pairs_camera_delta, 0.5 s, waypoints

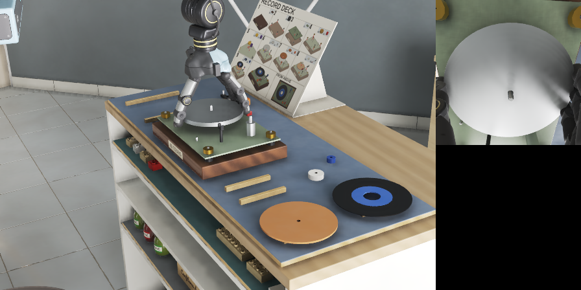R -20 -90 1826, 6 89 45, 89 -25 38, 152, tips 0 -93 175, 30 91 177, 0 96 175, -30 90 178. Base. Camera 795, -4 -90 -42

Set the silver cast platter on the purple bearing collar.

position x=+0 y=+4 z=+2 rotation rx=+0.0 ry=+0.1 rz=-0.1 grip=-1 thumb thumb_x=+0 thumb_y=+29 thumb_z=+9 index index_x=+0 index_y=-23 index_z=+7 middle middle_x=+0 middle_y=-15 middle_z=+6 ring ring_x=+0 ring_y=-18 ring_z=+6 | base forward=+0 left=+0 turn_left=+0.0
